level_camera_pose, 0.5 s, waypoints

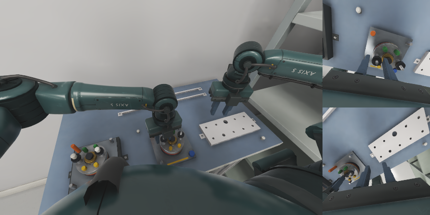R 215 360 305, 0 100 0, 100 0 -4, 35. L 8 440 240, 0 100 0, 94 0 35, 37. Base. Camera 530, 0 74 67, 100 0 0
R554590326500600500600500496035 L502610310500600500594500535037 B500500500

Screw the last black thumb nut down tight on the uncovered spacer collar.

L502610310500600500517500599037
